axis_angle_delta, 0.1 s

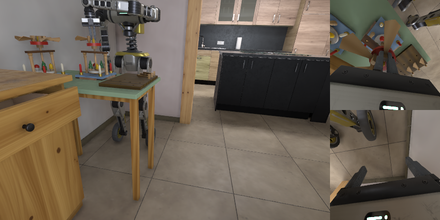R -143 -290 469, -7 5 -100, 6 -100 -5, 110. L 386 -105 1032, -2 4 -100, -51 86 5, 10. Base. Camera 1546 650 1032, -91 -19 -36, -22 97 4

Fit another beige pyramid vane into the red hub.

right position: 0.0 0.0 0.0
left position: 0.1 0.0 -0.1; rotation: 0.29 -0.73 0.61 0.1; gripper: 0.0
base: 0.0 0.0 0.0
